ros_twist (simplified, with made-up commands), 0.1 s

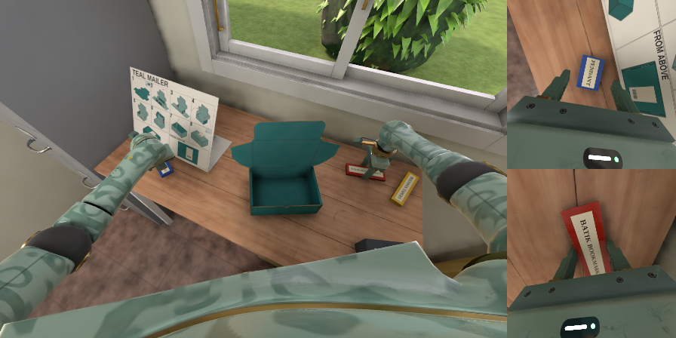R 451 -534 18, 0 0 -100, 92 -40 0, 54. L 595 266 69, 44 22 -87, 44 -90 -1, 76. Base. Head -10 56. Camera 108 -12 672, 55 -10 -83, -17 -98 0

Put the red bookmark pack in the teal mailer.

right_twist: {linear: {x: 0.000, y: 0.000, z: 0.000}, angular: {x: 0.00, y: 0.00, z: 0.00}}
right_gripper: {position: 0.052}
left_twist: {linear: {x: 0.000, y: 0.000, z: 0.000}, angular: {x: 0.00, y: 0.00, z: 0.00}}
left_gripper: {position: 0.076}
cmd_vel: {linear: {x: 0.000, y: 0.000}, angular: {z: 0.00}}
head: {pan: 0.00, tilt: 0.00}
